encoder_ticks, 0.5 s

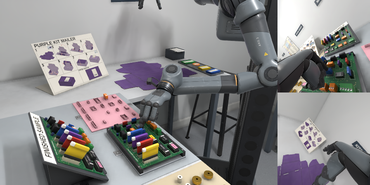R joints 49 74 -17 116 -110 93 -136, 506 -198 1239, 0 0 -100, 100 0 0, 96, tips 17 -13 122, 29 106 123, 6 107 125, -18 107 121. L joints -31 20 3 113 -41 -70 90, 336 544 908, 13 41 -90, -21 -88 -43, 0, tips 23 -44 81, 24 -52 125, 6 -44 75, -13 -40 67. Torso joints 754. Base. Camera 159 1225 1342, 26 -88 -41, -96 -28 0
2610,2890,1849,3371,801,3107,498,96,17,-13,122,29,106,123,6,107,125,-18,107,121,1693,2281,2082,3330,1577,1256,3067,0,23,-44,81,24,-52,125,6,-44,75,-13,-40,67,754,0,0,2048

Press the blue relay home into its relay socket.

2611,2888,1848,3371,800,3108,498,96,17,-13,122,29,106,124,6,107,125,-18,107,121,1694,2292,2093,3357,1612,1235,3034,0,23,-44,81,23,-41,122,6,-44,75,-13,-40,67,755,0,0,2048
